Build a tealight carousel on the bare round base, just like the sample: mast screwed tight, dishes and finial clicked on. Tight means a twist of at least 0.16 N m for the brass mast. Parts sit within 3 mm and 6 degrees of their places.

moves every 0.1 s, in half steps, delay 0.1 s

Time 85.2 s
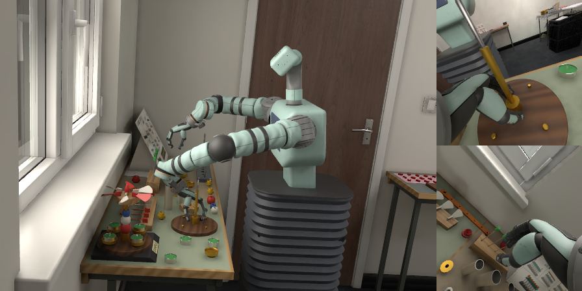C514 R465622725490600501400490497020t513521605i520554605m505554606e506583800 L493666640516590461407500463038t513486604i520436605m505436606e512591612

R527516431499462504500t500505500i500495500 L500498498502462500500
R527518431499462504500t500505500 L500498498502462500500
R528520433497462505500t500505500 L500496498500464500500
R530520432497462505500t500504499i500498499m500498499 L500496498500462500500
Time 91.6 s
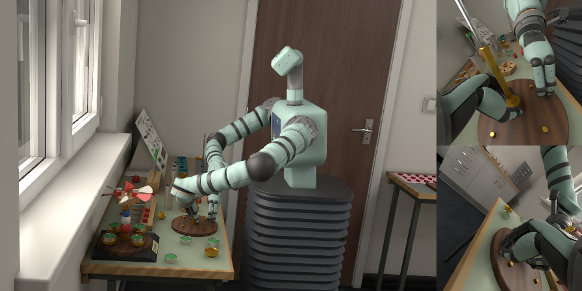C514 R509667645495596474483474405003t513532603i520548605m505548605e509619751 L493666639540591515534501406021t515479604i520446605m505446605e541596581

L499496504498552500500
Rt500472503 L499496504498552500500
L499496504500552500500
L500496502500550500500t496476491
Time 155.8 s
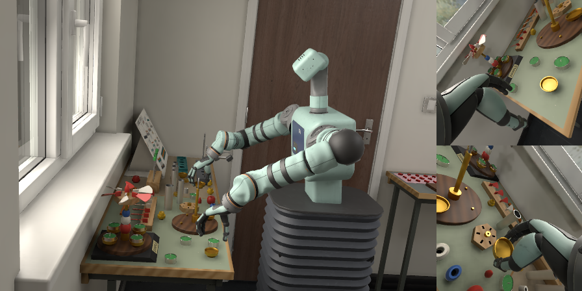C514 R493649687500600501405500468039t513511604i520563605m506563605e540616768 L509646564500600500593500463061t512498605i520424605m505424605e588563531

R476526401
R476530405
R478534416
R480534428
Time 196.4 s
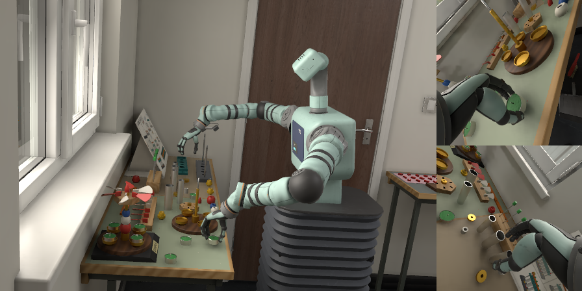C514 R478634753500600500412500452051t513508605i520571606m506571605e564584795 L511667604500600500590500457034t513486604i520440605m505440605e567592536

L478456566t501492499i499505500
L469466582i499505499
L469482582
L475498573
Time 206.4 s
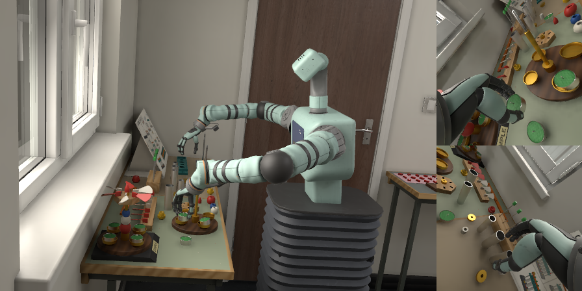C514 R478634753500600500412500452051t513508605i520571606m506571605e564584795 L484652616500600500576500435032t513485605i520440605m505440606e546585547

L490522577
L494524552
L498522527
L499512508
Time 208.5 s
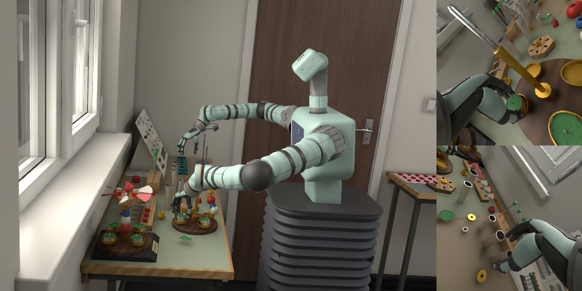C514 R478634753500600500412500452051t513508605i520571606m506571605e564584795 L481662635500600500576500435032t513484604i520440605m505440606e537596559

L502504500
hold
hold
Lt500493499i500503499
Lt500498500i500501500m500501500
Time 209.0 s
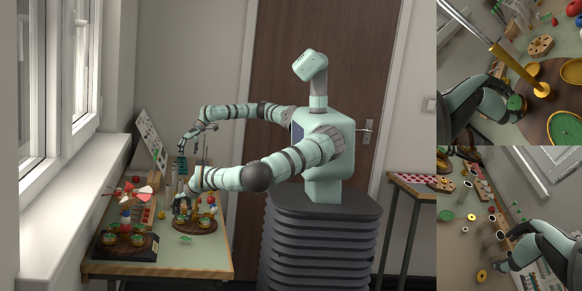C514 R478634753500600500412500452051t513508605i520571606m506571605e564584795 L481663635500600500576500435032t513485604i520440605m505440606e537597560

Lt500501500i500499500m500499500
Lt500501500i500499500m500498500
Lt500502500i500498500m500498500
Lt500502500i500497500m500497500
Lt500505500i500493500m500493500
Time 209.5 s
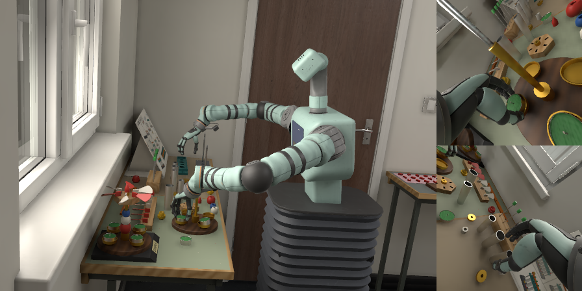C514 R478634753500600500412500452051t513508605i520571606m506571605e564584795 L481663635500600500576500435036t513486605i520439605m505438606e537597560

Lt500504500i500493500
Lt500502500
Li500498500
L504496497
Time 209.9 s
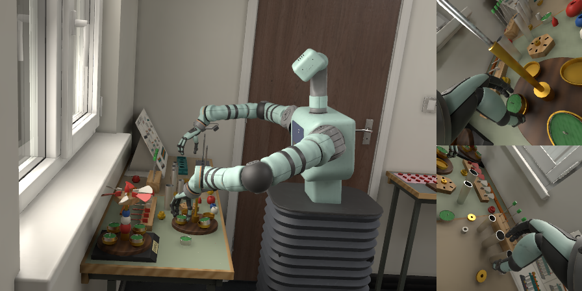C514 R478634753500600500412500452051t513508605i520571606m506571605e564584795 L481663635500600500576500435047t513490605i520431605m505431606e537597560

L504484497
L501470496t500502500i500498500m500498500
L503462483
L506458463t500502500i500498500
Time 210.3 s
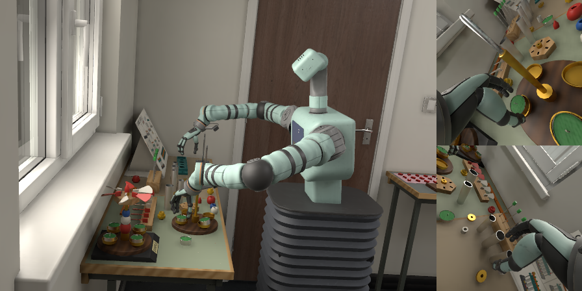C514 R478634753500600500412500452051t513508605i520571606m506571605e565584795 L481660634500600500576500435048t513491605i520431605m505431606e537595559

L510466438
L513478419
L514494411
L516510412e544478460
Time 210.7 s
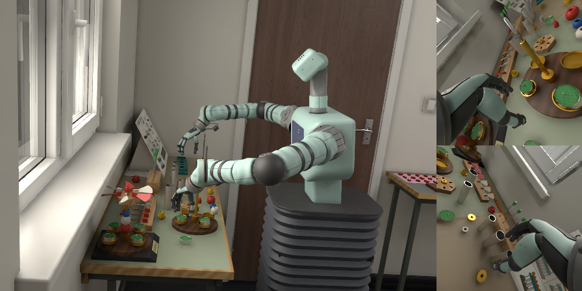C514 R478634753500600500412500452051t513508605i520571606m506571605e565584795 L483653619499600500576501435051t513492605i520429605m505429606e544588550

L518524426
L519532442500498498500
L513530466
L508524485500500500500
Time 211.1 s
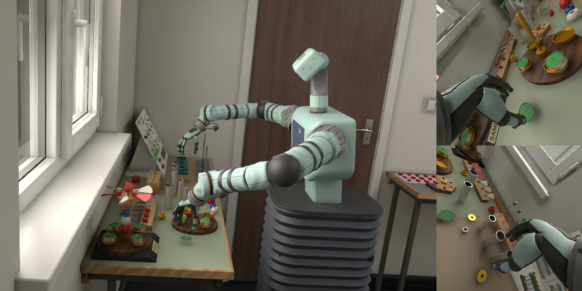C514 R478634753500600500412500452051t513508605i520571606m506571605e564584795 L487659604500600501576500435051t513492605i520429605m505429606e553586543

L505514495
hold
hold
hold
hold
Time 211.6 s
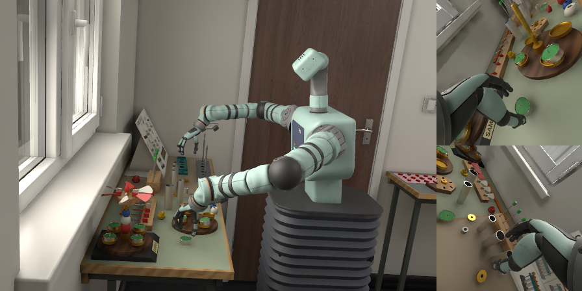C514 R478634753500600500412500452051t513508605i520571606m506571605e564584795 L487662603500600500576500435051t513492605i520429605m505429606e554587542

hold
hold
L500496502
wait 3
L504514499
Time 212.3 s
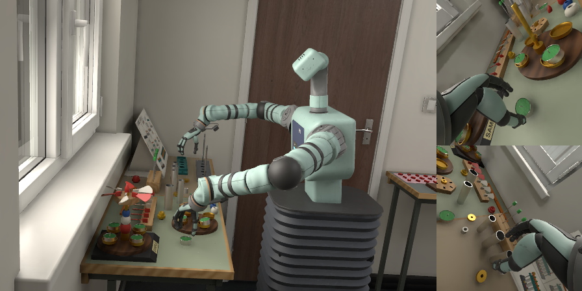C514 R478634753500600500412500452051t513508605i520571606m506571605e564584795 L487662604500600500576500435051t513492605i520429605m505429606e553587542

L504528499t500497500i500502500m500503500
L502530500t500495500i500504500m500505500
L502526500i500505500m500505500
L502514500t500495500i500505500m500506500
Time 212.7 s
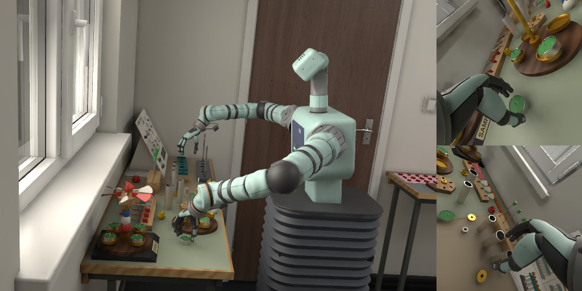C514 R478634753500600500412500452051t513508605i520571606m506571605e564584795 L487668604500600501576500435045t513489605i520431605m505432606e553591543

Lt500496500i500505500m500506500
L502498500t500496500i500505500m500506500
Lt500496500i500505500m500506500
Lt500501500i500506500m500501499
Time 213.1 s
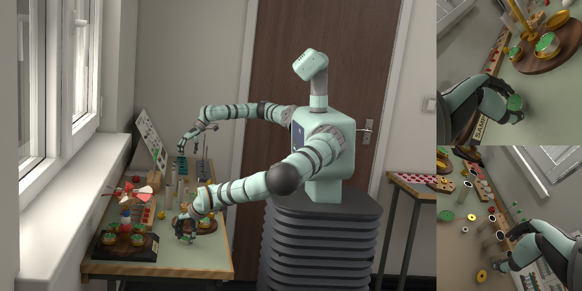C514 R478634753500600500412500452051t513508605i520571606m506571605e564584795 L487669604500600500576500435035t513486605i520437606m505439606e553592544

L502496500t500501500i500506500
L504484499t500497500i500501500m500503499
L510466500t501491499i499501499m500505499
L528452508t501492499
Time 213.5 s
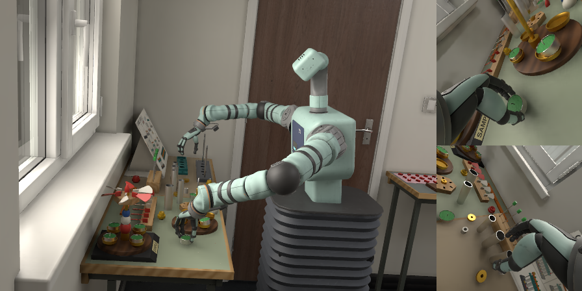C514 R478634753500600500412500452051t513508605i520571606m506571605e564584795 L488667604500600500576500435034t513487605i520440606m505440605e553591543

L546442519
L560438533t500493499i500503500
L570440545t500492499
L571448562t500491499m500505499
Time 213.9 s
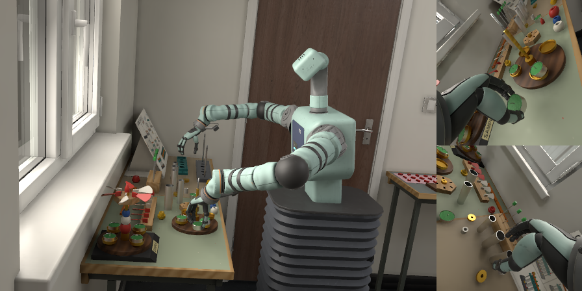C514 R478634753500600500412500452051t513508605i520571606m506571605e565584795 L498655609500600500576500435033t513485605i520440605m505440605e557585540

L565462575
L551478587
L536492596i499504499
L516510599
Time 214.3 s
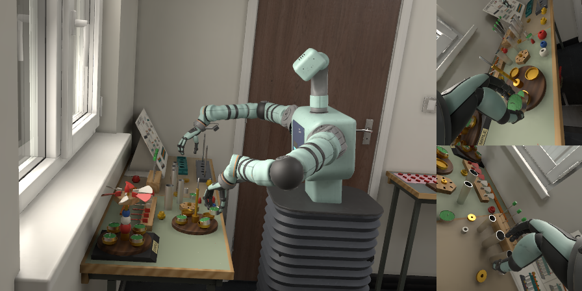C514 R478634753500600500412500452051t513508605i520571606m506571605e564584795 L511648627500600500576500435032t513485605i520440606m505440606e554587542

L497524596e431552574
L483534582
L476538565
L478532540
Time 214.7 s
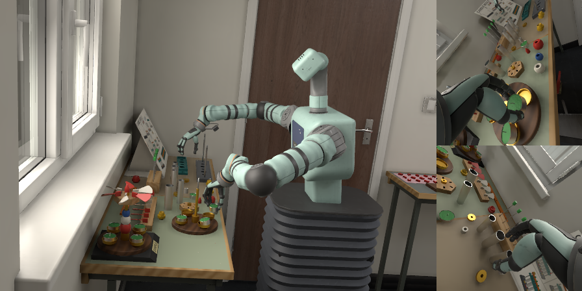C514 R478634754500600500412500452051t513508605i520571606m506571605e564584795 L509654645500600500576500435032t513485605i520440605m505441606e540598557

L485524519
L495514505
hold
L502498498
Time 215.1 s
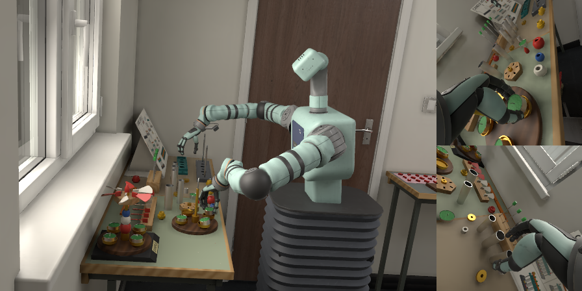C514 R478634753500600500412500452051t513508605i520571606m506571605e564584795 L506660651500600500576500435032t513485605i520440605m505441606e537604563

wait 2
Lt499491498i500503499
hold
L501496496
hold
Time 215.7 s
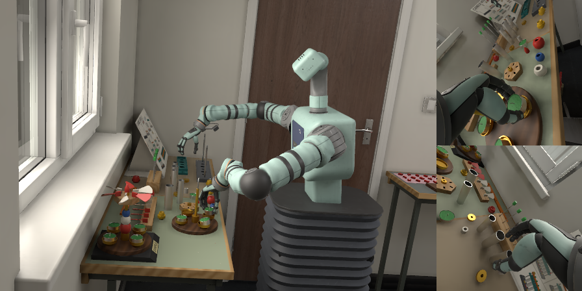C514 R478634754500600500412500452051t513508605i520571606m506571605e564584795 L506660651500600500576500435032t513485604i520440605m505441606e537604563

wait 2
L502498500
L502500500
L500504500
L502504500
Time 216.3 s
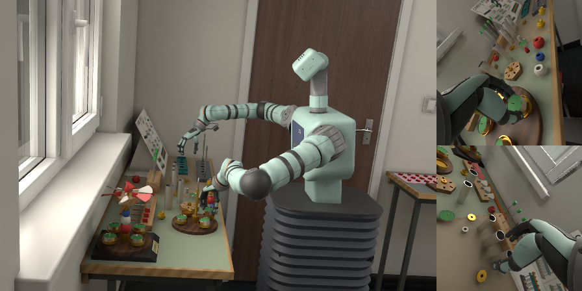C514 R478634754500600500412500452051t513508605i520571606m506571605e564584795 L505660651500600500576500435032t512485604i520440605m505440606e537604563

L502504500
L502506500m500506498
L502506498
L502506498
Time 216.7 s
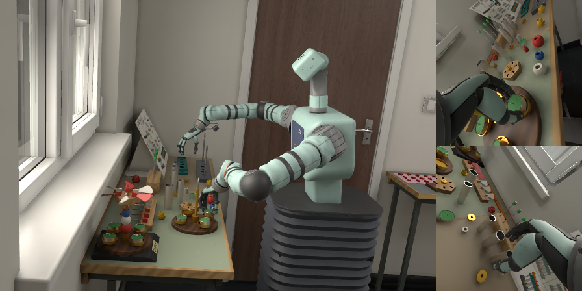C514 R478634754500600500412500452051t513508605i520571606m506571605e564584795 L505661651500600500576500435032t512485604i520440605m505440606e537605564

L502504498
hold
hold
Lt501493500i500502500m500504499
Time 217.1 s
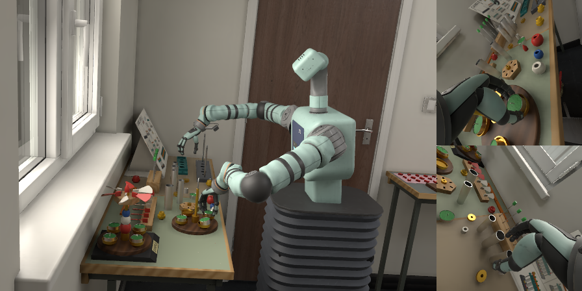C514 R478634754500600500412500452051t513508605i520571606m506571605e564584795 L505663651500600500576500435032t512485604i520440605m506441605e538606564

Lt500498500i500501500m500501500
Lt500501500i500499500m500499500
Lm500499500
Lt500502500i500498500m500498500
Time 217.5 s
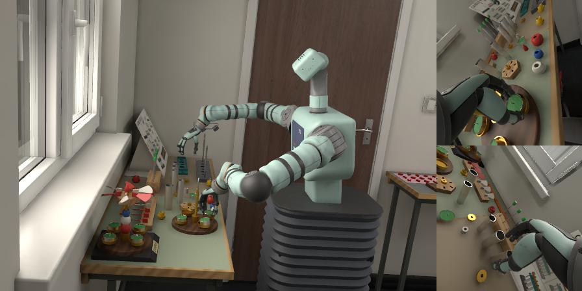C514 R478634754500600500412500452051t513508605i520571606m506571605e564584795 L505663651500600500576500435034t512486605i520440605m506440605e538606564

L504498499t500502500i500497500m500497500
Lt500505500i500493500m500493500
Lt500504500i500493500m500493500
Lt500502500
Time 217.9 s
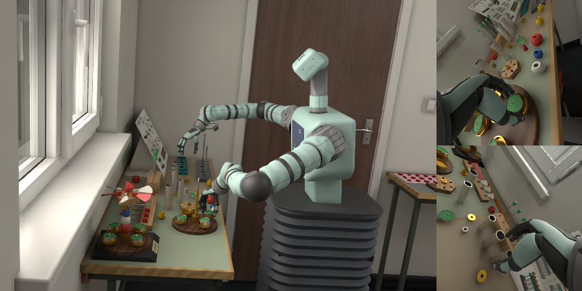C514 R478634754500600500412500452051t513508605i520571606m506571605e564584795 L505663651500600500576500435040t512489605i520436605m506436606e538606564

hold
R503498495 L502494498
R507502481 L502482498
R512510464 L504468497t500496500i500503500m500503500
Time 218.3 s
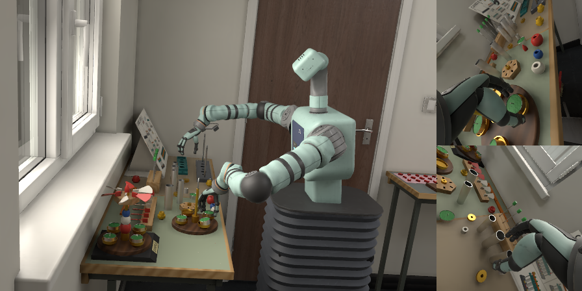C514 R478634753500600500412500452051t513508605i520571606m506571605e564584795 L505663651500600500576500435047t512491605i520431605m506431606e538606564

R517518443500496500500 L511452490500498500500t500490500i500509500m500509500
R520528424500494500500 L521442476500496500500t500487500i500512500m500512500
R520536414500494500500 L530448450498494500500t500494500i500506500m500506500
R521542407498492500500 L533460426500492500500t501495499i499502500m500503499
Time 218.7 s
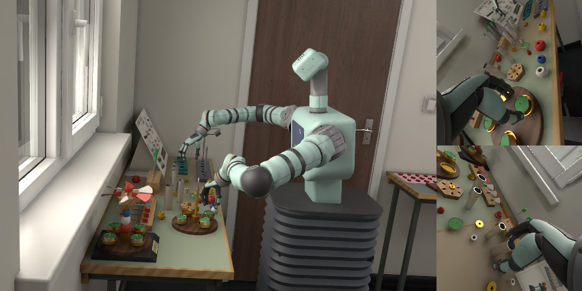C514 R481639742500600500413500450051t513508605i520571606m506571605e562588793 L508654649500600500577500436032t512483605i520439605m506439606e538600560

R524548409498492500500 L526474409500490500500t500499500i500502500m500503500
R525554415500492500500 L514486400500490500500t500496500i500504500
R523558429500494500500 L502494398500490500500t500499500i500502500m500501500e573450436
R519554444500496502500 L492500398498488500500t501493498i499504499m499504498
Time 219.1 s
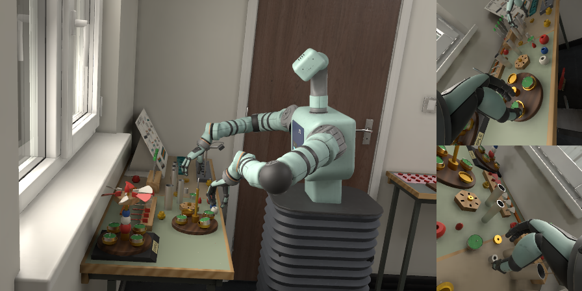C514 R486650722500600500416500445051t513508605i520571606m506571605e556601788 L513648630499600500581501442023t513479604i520443605m506443606e551591545

R515544465 L484502399498488498500t500499500i500501500m500501500
R509532482 L478502400500488498500t500496499i500502499m500503499
R505516495 L472500403500488500500t500495499i500503499m500503499
R502502500 L468500404500488500500t500501501i500499501m500499501
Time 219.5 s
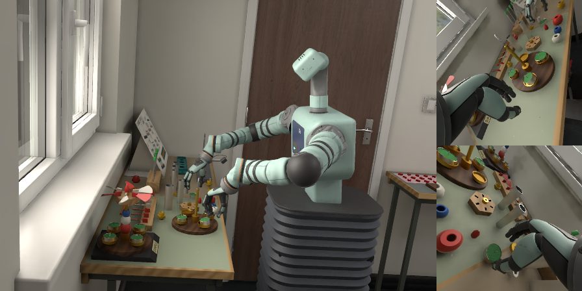C514 R488660714500600500417500444051t513508605i520571606m506571605e555611783 L510648610500600500586500448018t513475604i520445605m505446605e566580535

L464500404498488500500i500498501m500498501
L463498407498488500500
L459496409500490500500
L457492412500490502500
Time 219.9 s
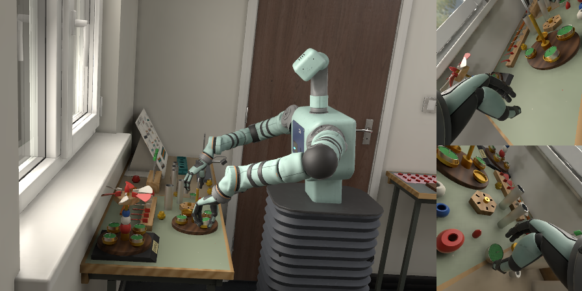C514 R489661713500600500417500444051t513508605i520571606m506571605e555611783 L502649588500600500590500456018t513476605i520445605m505445605e574574533

L459488420498492502500
L463486433498496500500
L474488452498498500500
L483490470
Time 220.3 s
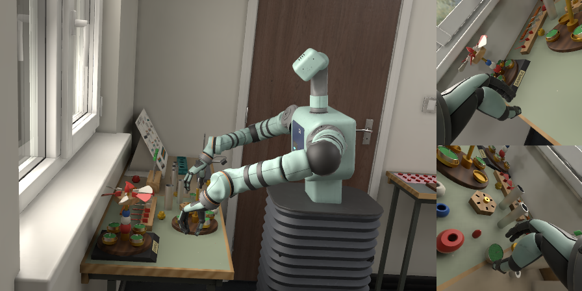C514 R489661713500600500417500444051t513508605i520571606m506571605e555611783 L492647568500600500593500462019t513476605i520445605m505445605e574572532

L492492485
hold
hold
hold
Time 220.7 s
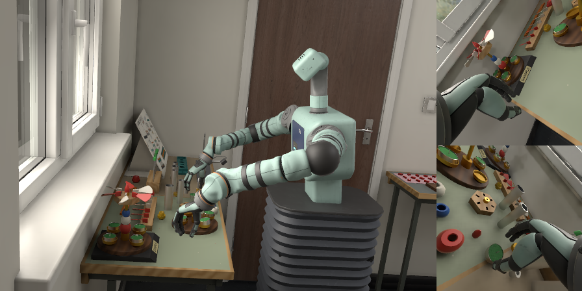C514 R489661713500600500417500444051t513508605i520571606m506571605e555611783 L489646563500600500593500463019t513476605i520445605m505445605e574572533

hold
L502498502
R502498502 L503498504
hold
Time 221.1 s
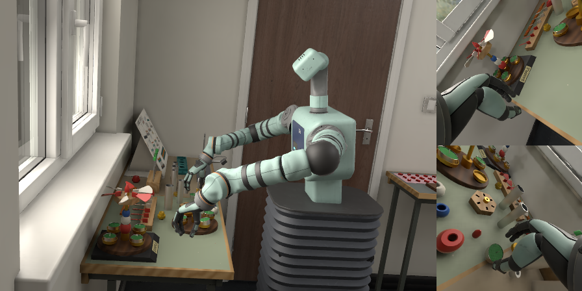C514 R489661713500600500417500444051t513508605i520571606m506571605e555611783 L489646564500600500593500463019t513476605i520445605m505445605e574572533

hold
L502496502
hold
R502500502
R500514502
R500528500498498498500t500502500i500498500m500497500
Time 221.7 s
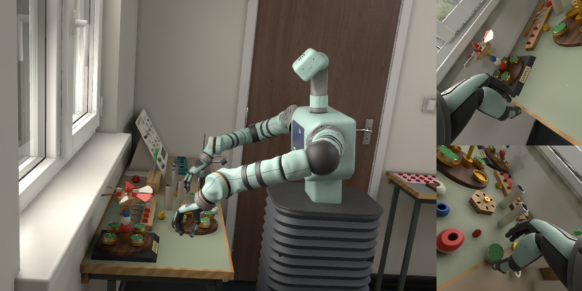C514 R489662713500600500417500444051t513508605i520571606m506571605e555611783 L489646564500600500593500463019t513476605i520445605m505445605e574572533

R502530500t500505500i500496500m500495500
R502526502i500495500m500495500
R502516502t500504500i500495500m500495500
Rt500504500i500495500m500495500
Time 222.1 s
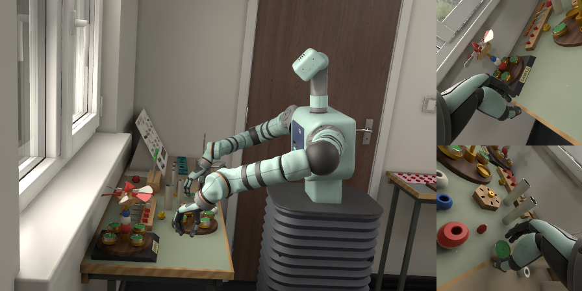C514 R488668713501600499418500443044t513511605i520568606m506567605e556614782 L489646564500600500593500463019t513476605i520445605m505445605e574572533

Rt500504500i500495500m500495500
Rt500504500i500494500m500495500
Rt500505500i500494500m500495500
R500494500t500500499i500496500m500499500
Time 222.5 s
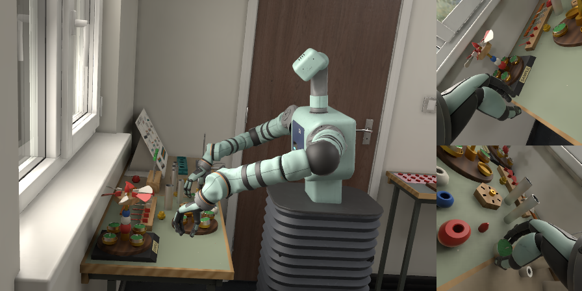C514 R489669713501600499418500443035t513514605i520563606m506562605e556615782 L489646564500600500593500463019t513476605i520445605m505445605e574572533

R502482500t500505499i500498499m500498499
R506464497t501510498i499497499m500497498
R514446486
R523434470i499496499m500496499
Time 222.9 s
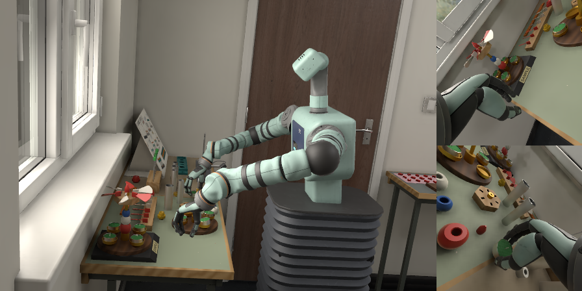C514 R489666713500600499418500443033t513515604i520560605m506561605e555613782 L489646564500600500593500463019t513476605i520445605m505445605e574572533

R528430447
R529436426
R518452410
R506472400500500500500
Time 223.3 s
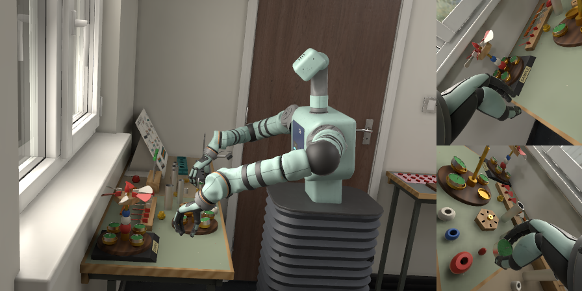C514 R493653704500600499418500443032t513516604i520560605m506561605e549610780 L489646564500600499593500463019t513476605i520445605m505445605e574572533

R493490396
R483504395
R476516399
R472524403
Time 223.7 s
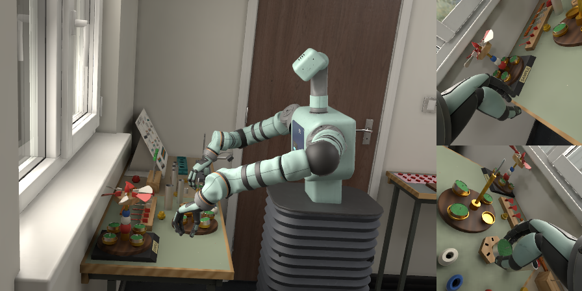C514 R493649679501600500418500443032t513516604i520560605m506561605e535616762 L489646564500600500593500463019t513476605i520445605m505445605e574572533

R472530413
R474532427
R482528450
R490522473
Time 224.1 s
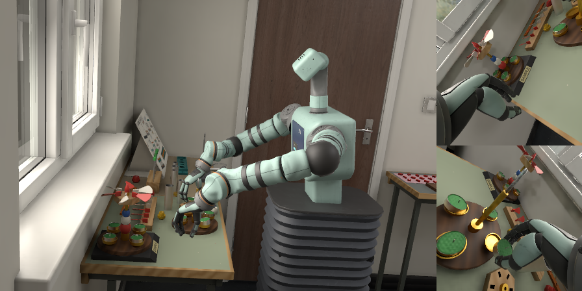C514 R487655660501600500418501443032t513516604i520560605m506561605e529621743 L489646564500600500593500463019t513476605i520445605m505445605e574572533

R496512490
hold
hold
hold
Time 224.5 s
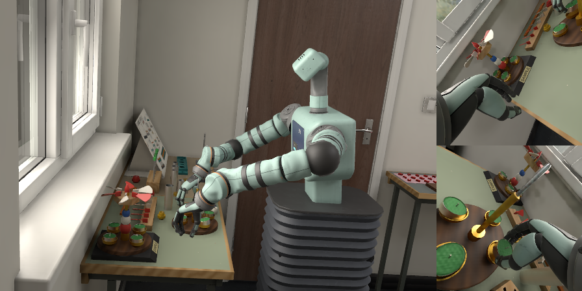C514 R485659655501600500418500443032t513516604i520560605m506561605e528622738 L489646564500600500593500463019t513476605i520445605m505445605e574572533

hold
hold
R501498504
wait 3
R504498501
Rt499509499
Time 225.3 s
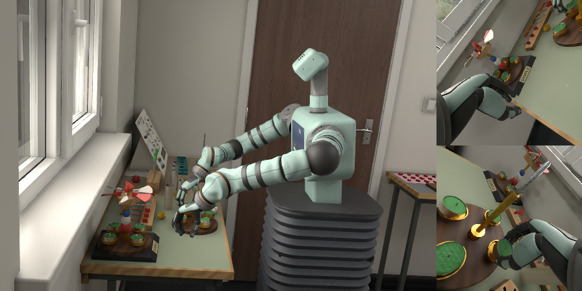C514 R485659655500600499418500443032t513516604i520560605m506561605e529622739 L489646564500600500593500463019t513476605i520445605m505445605e574572533

R504502501
R502504502
R502506502
R502506502
